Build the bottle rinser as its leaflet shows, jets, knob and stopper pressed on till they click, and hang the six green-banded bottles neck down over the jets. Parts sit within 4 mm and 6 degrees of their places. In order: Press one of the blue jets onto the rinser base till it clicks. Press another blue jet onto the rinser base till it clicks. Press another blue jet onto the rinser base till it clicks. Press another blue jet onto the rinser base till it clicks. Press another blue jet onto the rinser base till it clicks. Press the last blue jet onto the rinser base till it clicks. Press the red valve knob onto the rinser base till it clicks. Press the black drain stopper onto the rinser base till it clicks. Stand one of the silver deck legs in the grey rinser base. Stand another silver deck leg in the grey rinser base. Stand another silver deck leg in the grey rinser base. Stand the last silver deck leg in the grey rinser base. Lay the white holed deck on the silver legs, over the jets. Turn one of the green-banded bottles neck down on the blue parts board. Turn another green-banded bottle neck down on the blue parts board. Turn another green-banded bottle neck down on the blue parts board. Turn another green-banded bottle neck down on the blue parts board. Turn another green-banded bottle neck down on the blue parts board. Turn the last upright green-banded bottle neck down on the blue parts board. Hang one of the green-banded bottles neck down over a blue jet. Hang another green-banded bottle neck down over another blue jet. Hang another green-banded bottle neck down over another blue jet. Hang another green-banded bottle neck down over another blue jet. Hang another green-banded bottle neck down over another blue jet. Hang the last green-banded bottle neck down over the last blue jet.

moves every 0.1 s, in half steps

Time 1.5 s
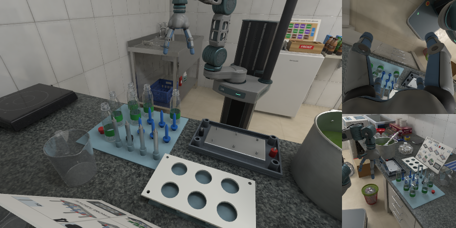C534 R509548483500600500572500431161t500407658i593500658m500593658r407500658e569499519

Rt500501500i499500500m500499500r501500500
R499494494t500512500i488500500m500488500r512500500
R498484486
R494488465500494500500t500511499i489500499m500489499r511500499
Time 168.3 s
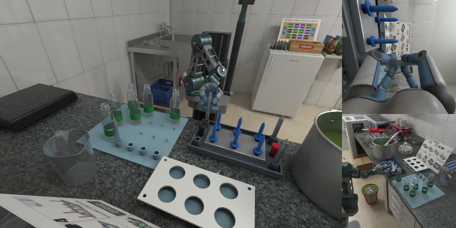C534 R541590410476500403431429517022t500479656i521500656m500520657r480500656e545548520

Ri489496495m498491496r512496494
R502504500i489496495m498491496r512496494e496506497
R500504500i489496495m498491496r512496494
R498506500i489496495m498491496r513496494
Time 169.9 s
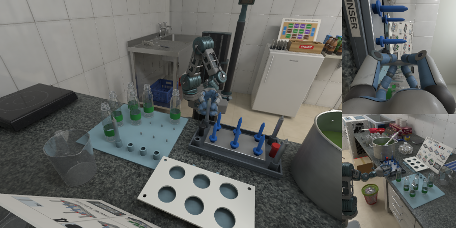C534 R541597409476500403431429517022t500479656i521500656m500520657r480500656e547551516

R500508500i489496495m498491496r512496494
R500508500i489496495m498491496r512496494
R500506500i489496495m498491496r512496494
R500506500i489496495m498491496r512496494
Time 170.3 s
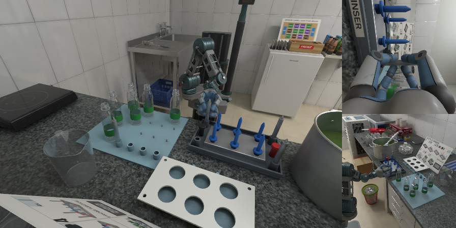C534 R541599410476500403431429517022t500479656i521500656m500520657r480500656e548552515

R500506500i489496495m498491496r512496494
Ri489496495m498491496r512496494
R500502500i489496495m498491496r512496494
Ri489496495m498491496r512496494
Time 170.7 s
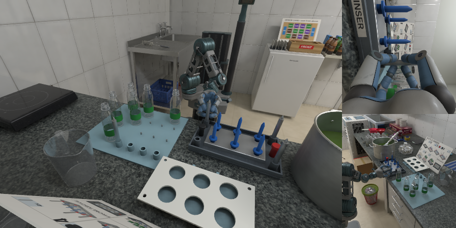C534 R541599409476500403431429517022t500479656i521500656m500520657r480500656e548552514

Ri489496495m498491496r512496494
Ri489496495m498491496r512496494
Ri489496495m498491496r512496494
Rt500506498i491497496m498492497r511497495
R500502500t500502499i496499498m499497498r504499498
Rt500499500i501500500m500501500r499500500
Rt500497500i503500500m500503500r497500500
Rt500496500i504500500m500503500r496500500
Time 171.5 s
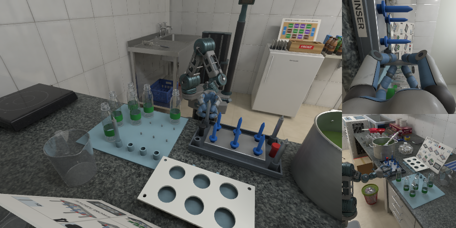C534 R541600410476500403431429517026t500478657i522500657m500522657r478500657e548552514

Ri503500500r497500500
Rm500502500
Rm500502500r498500500
Rt500496500i504500500m500505500r495500500
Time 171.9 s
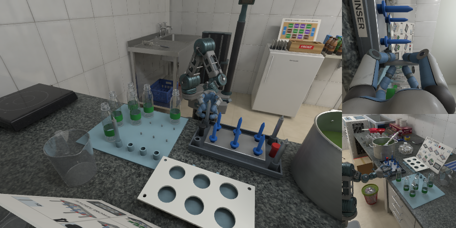C534 R541600409476500403431429517032t500475657i525500657m500525657r475500657e548552514

Rt500493501i507500501m500507501r493500501
Rm500507501r494500501
hold
Rr498500500
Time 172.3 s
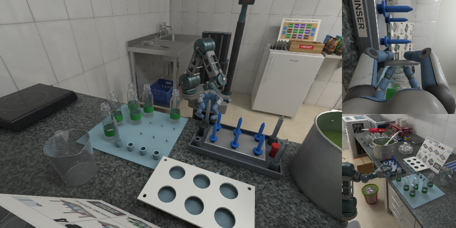C534 R541600409476500403431429517045t500468657i532500657m500532658r469500658e548552514

R503498512m500501500
R505496528r499500500e495502525
R510492545e491500539
R511490555e492502547
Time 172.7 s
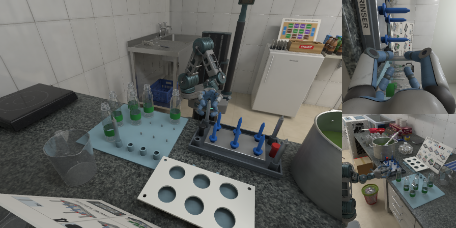C534 R542599416476499403431429517046t500468658i532500657m500532658r468500657e547552518

R514492549e493498543
R509492537e496498531
R506498519e498500516
hold
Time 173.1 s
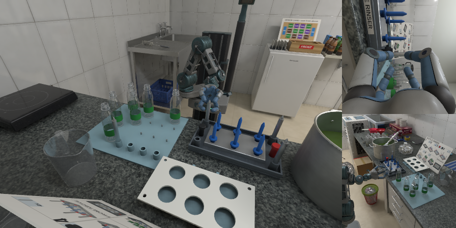C534 R544598423476500403431429517046t500468658i532500657m500532658r468500657e546552525

hold
hold
R500498500
R500492500e500492502
R500482500e500482500
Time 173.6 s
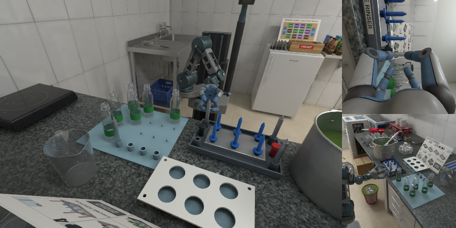C534 R544597423476500403431429517046t500468658i532500657m500532658r468500657e546552526

R498472500e500472498
R500464498e498464500
R500454500e497458504
R500448500e495454507
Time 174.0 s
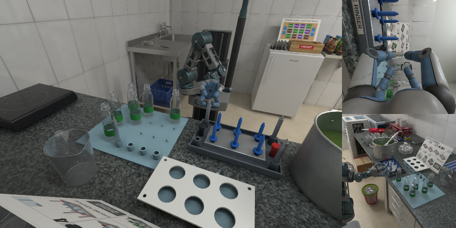C534 R544589423476500403431429517046t500468658i532500657m500532658r468500657e546544526

R500450500e497454504
R498452500e498454502
R500456500e500454498
R500456500e500456498
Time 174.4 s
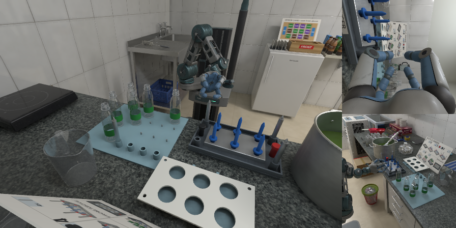C534 R544579423476500403431429517046t500468658i532500657m500532658r468500657e545534526

R500460500e502460500
R500458500e502458500
R500454500e500456500
R500454500e498454500
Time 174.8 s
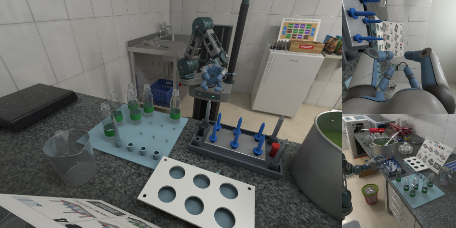C534 R544570423476499403431429517046t500468658i532500657m500532658r468500657e545525527

R500458500e502456498
R500458500e502456498
R500456500e500456500
R500456500e500456500
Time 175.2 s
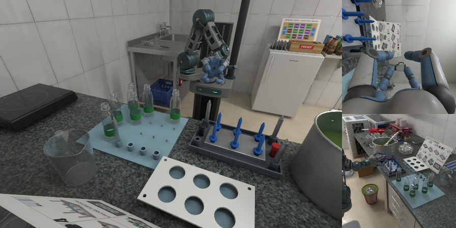C534 R544561423476500403431429517046t500468658i532500657m500532658r468500657e545516526

R500454500e500456502
R500454500e500454500
R500454500e500454500
R500456500e500456500
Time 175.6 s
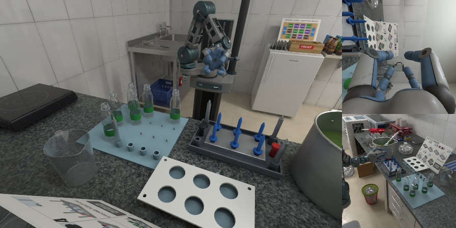C534 R544551423476500403431429517046t500468658i532500657m500532658r468500657e545507527

R500456500e500456500
R500458500e502456498
R500464500e505458495
R500472500e509466493
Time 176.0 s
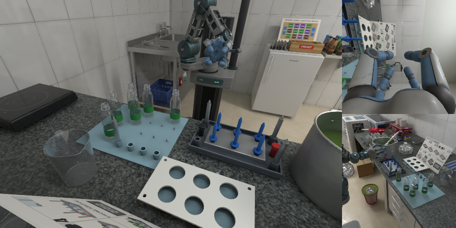C534 R544543423476500403431429517046t500468658i532500657m500532658r468500657e546498526

R500482500e505478495
R500492500e502492498
R500498500
hold
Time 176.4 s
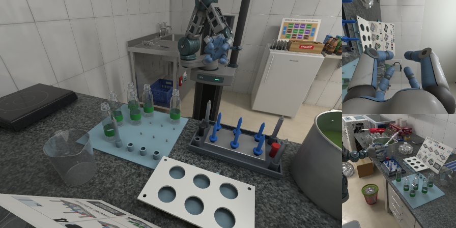C534 R544540423476500403431429517046t500468658i532500657m500532658r468500657e546495525

hold
hold
R492490503502502500500t500505500i495500500m500495500r505500500
R481484508504504500500
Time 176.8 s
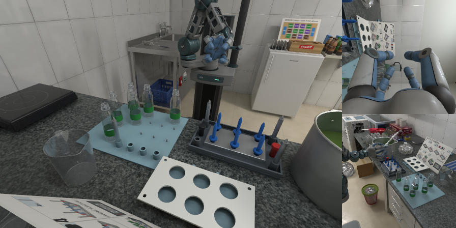C534 R544540423476500403431429517044t500469658i531500658m500532658r469500657e545494526

R460492517515510494500t500505500i495500500m500495500r505500500
R440506523529514490500t500501500i499500500m500499500r501500500
R427514529542516485500t500504499i494500498m500494498r506500498
R421518532550518480500t500503500i497500500m500497500r503500500
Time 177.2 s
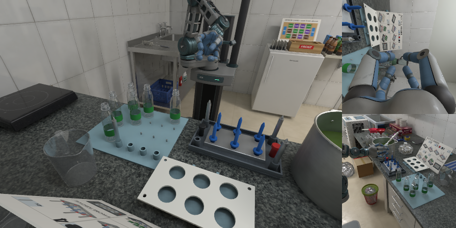C534 R532541427467519407428431511035t500473657i527500657m500527657r473500657e534490537

R425516529555518475500t500503499i495500498m500495498r505500498
R427514527559516473500t500499501i501500501m500501501r499500501
R429514527559516471500t500500501i501500501m500500501r499500501
R429514527559516471500m500501501
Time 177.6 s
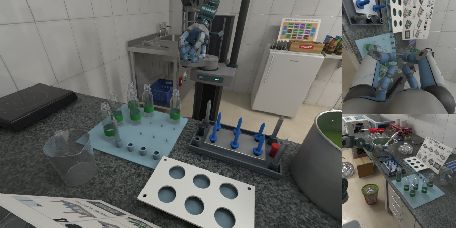C534 R516546434465560428417445495031t500475658i524500657m500524657r476500657e527490547

R429516525557518469500
R426516523556518467500t500500499
R425518525554518465500
R423520526552520465500
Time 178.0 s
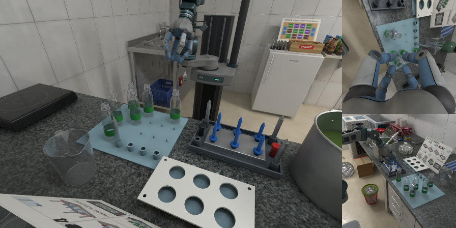C534 R501549440476589462405469489030t500476657i525500658m500525658r475500658e528491535

R423522526546520466500
R425524525539518469500
R432522524531516476500
R444518521526514481500
